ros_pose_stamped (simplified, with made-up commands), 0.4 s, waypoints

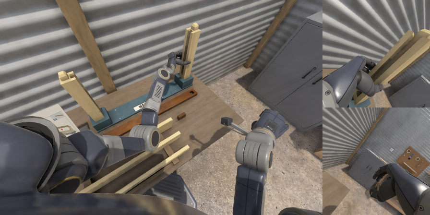R 421 -297 929, 46 -32 -83, 68 -46 56, 31, tips 15 24 124, 24 70 125, 7 70 126, -10 40 66, -22 39 59. L 764 38 909, 59 -77 -24, -80 -59 -5, 44, tips 14 -17 124, 20 -77 125, 3 -76 125, -14 -74 122, -29 -71 109. Base. Camera 102 17 1379, 53 14 -84, 25 -97 0
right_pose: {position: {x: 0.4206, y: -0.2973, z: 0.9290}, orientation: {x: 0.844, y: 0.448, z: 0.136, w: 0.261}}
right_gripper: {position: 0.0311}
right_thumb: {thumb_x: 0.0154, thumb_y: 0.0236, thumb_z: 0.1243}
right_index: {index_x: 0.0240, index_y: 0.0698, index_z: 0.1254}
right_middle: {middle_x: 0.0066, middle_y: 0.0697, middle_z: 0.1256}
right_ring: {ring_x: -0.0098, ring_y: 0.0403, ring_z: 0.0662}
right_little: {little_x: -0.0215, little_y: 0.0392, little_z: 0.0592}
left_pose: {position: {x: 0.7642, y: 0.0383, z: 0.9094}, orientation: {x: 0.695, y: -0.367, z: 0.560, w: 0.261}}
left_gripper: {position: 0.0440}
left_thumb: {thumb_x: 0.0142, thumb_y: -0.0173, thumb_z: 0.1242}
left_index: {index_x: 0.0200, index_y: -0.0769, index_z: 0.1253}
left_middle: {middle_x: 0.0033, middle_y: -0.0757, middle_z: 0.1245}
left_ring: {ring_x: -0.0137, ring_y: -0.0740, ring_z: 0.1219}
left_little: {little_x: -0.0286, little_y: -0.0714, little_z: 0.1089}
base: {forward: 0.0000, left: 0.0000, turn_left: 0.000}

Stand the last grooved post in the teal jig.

right_pose: {position: {x: 0.4201, y: -0.2975, z: 0.9292}, orientation: {x: 0.844, y: 0.447, z: 0.137, w: 0.262}}
right_gripper: {position: 0.0313}
right_thumb: {thumb_x: 0.0154, thumb_y: 0.0241, thumb_z: 0.1250}
right_index: {index_x: 0.0239, index_y: 0.0700, index_z: 0.1259}
right_middle: {middle_x: 0.0066, middle_y: 0.0698, middle_z: 0.1256}
right_ring: {ring_x: -0.0099, ring_y: 0.0400, ring_z: 0.0657}
right_little: {little_x: -0.0213, little_y: 0.0393, little_z: 0.0592}
left_pose: {position: {x: 0.7644, y: 0.0389, z: 0.8928}, orientation: {x: 0.695, y: -0.367, z: 0.561, w: 0.259}}
left_gripper: {position: 0.0291}
left_thumb: {thumb_x: 0.0189, thumb_y: -0.0704, thumb_z: 0.1003}
left_index: {index_x: 0.0200, index_y: -0.0450, index_z: 0.1154}
left_middle: {middle_x: 0.0042, middle_y: -0.0565, middle_z: 0.1173}
left_ring: {ring_x: -0.0127, ring_y: -0.0650, ring_z: 0.1199}
left_little: {little_x: -0.0287, little_y: -0.0708, little_z: 0.1089}
base: {forward: 0.0001, left: 0.0000, turn_left: 0.000}
